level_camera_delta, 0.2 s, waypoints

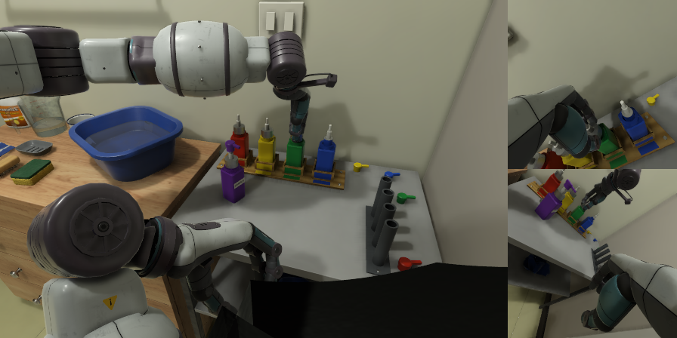R -19 395 248, 35 92 -17, 68 -12 72, 50, tips 22 23 154, 30 93 155, 6 93 154. L 114 369 719, 1 100 0, -25 1 -97, 23, tips 22 -36 153, 30 -81 155, 6 -78 154. Base. Camera 1306, -1 57 82, 100 2 0

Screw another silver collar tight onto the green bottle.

R501500500500499500501t500500500i500500500m500500500 L500510500500501500485t503471490i500522493m500509496 B500500500
